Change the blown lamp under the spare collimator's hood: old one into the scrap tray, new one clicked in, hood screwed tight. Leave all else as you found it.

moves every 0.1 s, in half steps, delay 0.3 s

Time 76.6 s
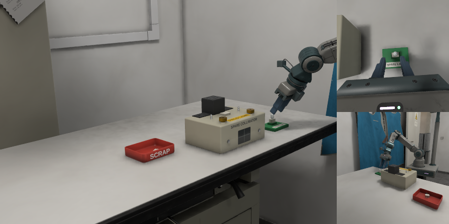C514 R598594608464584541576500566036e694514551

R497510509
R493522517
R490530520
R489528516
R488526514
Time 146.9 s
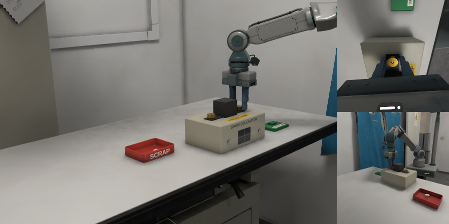C514 R559585588500600500578500438035e639509555

R501500497501566502500e496486487
R501500497500614500500
R501500497500626500500
R501502497501628502500
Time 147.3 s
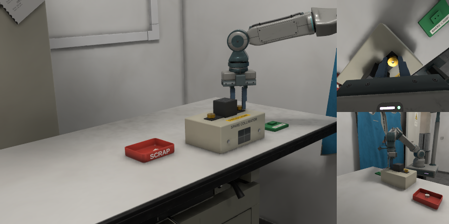C514 R559585589500600500600500495025e641513559

R501502497501626502500e485476473
R502502499500624500500
R502502499500624500500
R502502499500626500500
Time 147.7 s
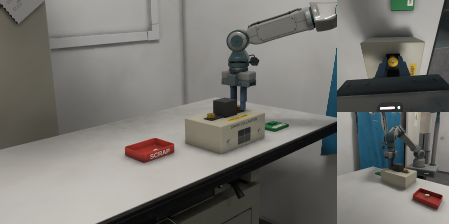C514 R559585589500600500562500422025e638508553

R502502499500626500500
R500502500500624500500e481484475
R500502500502624499500
R500502500502624499500
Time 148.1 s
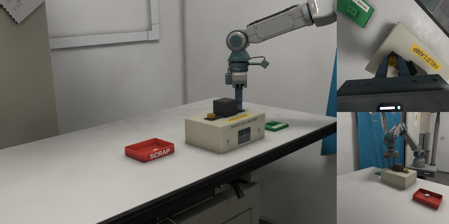C514 R559585588500600500478500402025e634503548

R502502499502624499500e482488476
R502502499502624499500
R502502499500624500500
R502502499500624500500
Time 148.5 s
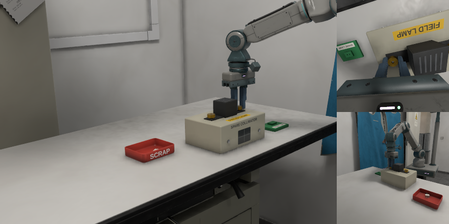C514 R559585588500600500410500457025e629500542

R503502501502624499500
R503502501502622499500e483494480
R502502499502622499500
R502502499502624499500
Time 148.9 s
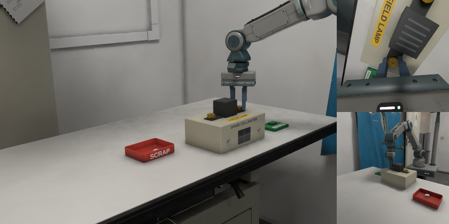C514 R559585588500600500410500543025e625498537

R502502499502616499500
R504500499502574499500
R504500499500528500500
hold
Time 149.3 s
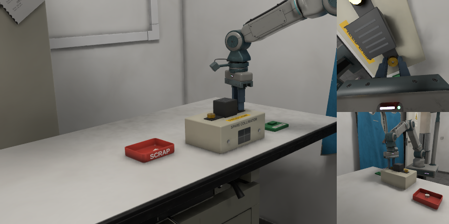C514 R559585588500600500477500597025e621497533

R504500499500500500500
hold
R500500500
hold
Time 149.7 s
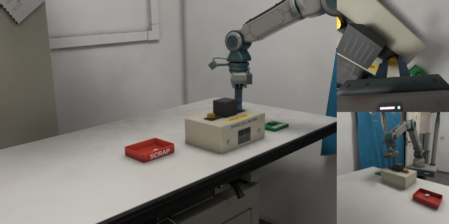C514 R558585588499600500510500599025e619497531

hold
hold
R502500499499454498510
R504500499499408498500
R503500501500386500500
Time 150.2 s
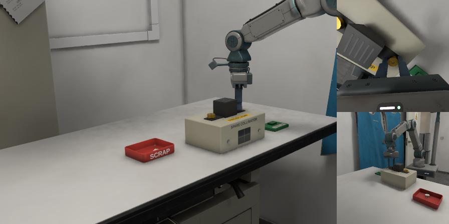C514 R558585588499600500510500599025e619497531

R500500500500384500500
R500500500500384500500e520506523
R500500500499386498500
R501500502499386498500
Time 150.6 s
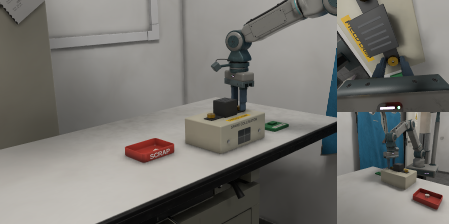C514 R559585588500600500449500586035e621497533

R497500499498386501500
R500500500498386501500e521508525
R502500499500386500500
R500500500500386500500
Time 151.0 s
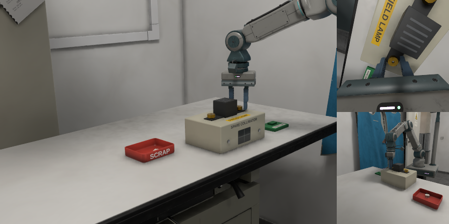C514 R559585588500600500402500521035e625498537

R500500500499386498500e519514527
R501500502499386498500
R501500502500386500500
R499500498500386500500
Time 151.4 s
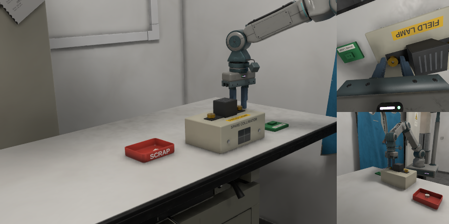C514 R559585588500600500419500442035e629500542

R499500498499386498500
R500502500499386498500e518522530
R501500502497386499500
R501500502498386501500
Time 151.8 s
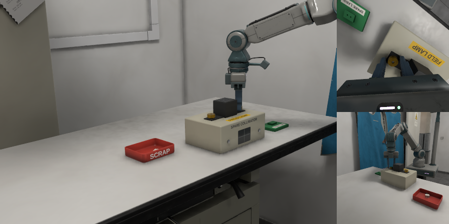C514 R559585588500600500488500401035e633503547

R498500501500394500480
hold
R500500500500494500500
R500500500500522500500
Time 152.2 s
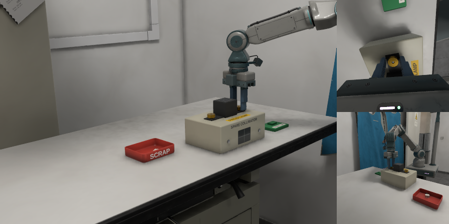C514 R559585589500600500565500424035e637507553

R500500500500526500500
R500500500500526500500
R500500500500528500500e499498498
R500500500500528500500
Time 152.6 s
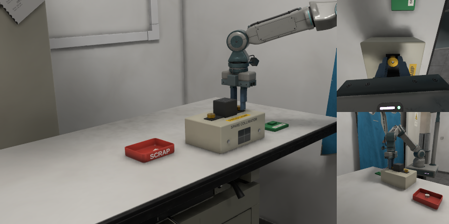C514 R559585589500600500570500428025e638508553

R500500500500526500500
R500500500500524500500
R500500500500526500500
R500500500500526500500
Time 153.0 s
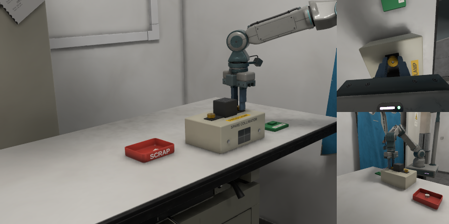C514 R559585588500600500554500416025e637507553

R500500500500530500500
R500500500500546500500
R500500500502566499500
R500500500502578499500
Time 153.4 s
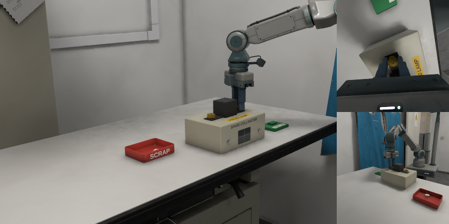C514 R559585588500600500538500407025e636506551

R500500500501582502500e491490484
R498500501503582501500
R498500501502582499500
R500500500502582499500
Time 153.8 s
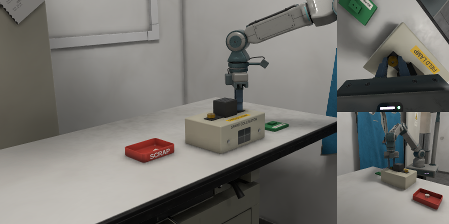C514 R559585588500600499490499400025e634504548

R501500502503582501500
R501500502503582501500e489490487
R501500502502582499500
R501500502500582500500
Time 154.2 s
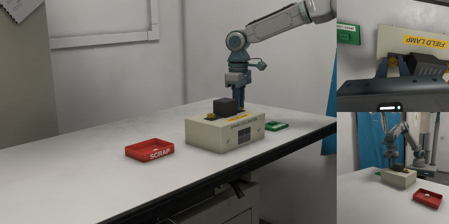C514 R559585588500600499436500423025e631502544

R501500502502582499500
R501500502502582499500
R501500502502582499500
R501500502500582500500
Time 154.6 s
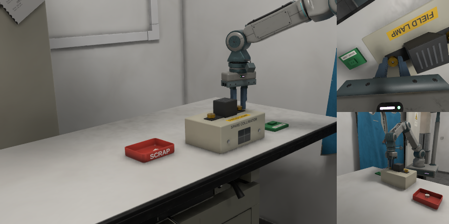C514 R559585588500600500404500472025e629500541

R501500502500584500500e490496489
R501500502502584499500
R500500500502580499500
R500500500500560500500
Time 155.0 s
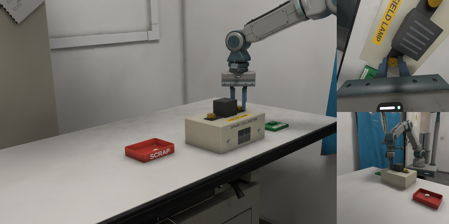C514 R559585588500600499405500531025e625498537

R500500500500476500500
R500500500500454500500
hold
hold
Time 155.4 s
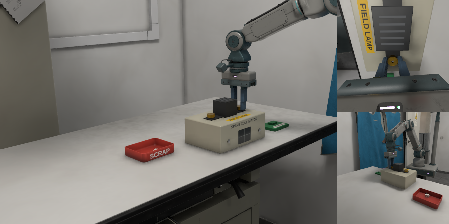C514 R559585589500600500428500569024e623498535

hold
R500500500500518500500
R500500500500536500500
R500500500500548500500
R500500500500494500500
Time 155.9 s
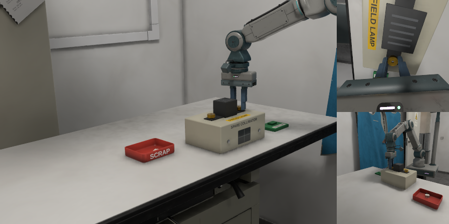C514 R559585589500600500416500555024e624498536

R500500500500474500500
hold
hold
hold
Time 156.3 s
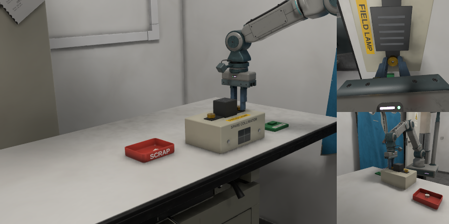C514 R559585588500600500426500567024e623498535

R500500500500498500511
hold
hold
hold
hold
